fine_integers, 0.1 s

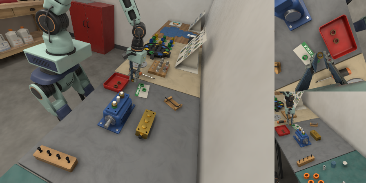R 420 129 71, -1 0 -100, -98 18 1, 23. Base. Camera 651 -516 541, -22 73 -64, 92 37 10
41965,12891,7094,20013,-24062,-116,2332,0,0,0

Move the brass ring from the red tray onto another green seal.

46443,13640,6771,21256,-23091,-54,1767,-8,-2,-1
